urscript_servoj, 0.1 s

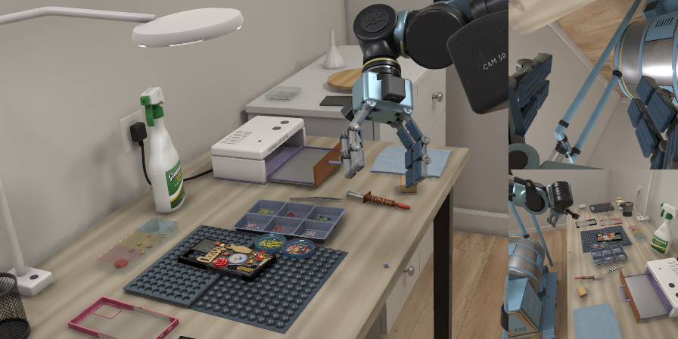R joints -93 5 114 46 102 52, 56 484 212, -70 -25 -67, 58 -74 -34, 91. Camera -836 181 618, 79 47 -38, 47 -87 -11
servoj([-1.6204, 0.0890, 1.9976, 0.8073, 1.7849, 0.9008])
rq_move(61)

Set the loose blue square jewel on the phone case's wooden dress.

servoj([-1.6351, 0.0680, 1.9891, 0.7129, 1.7463, 0.7466])
rq_move(72)
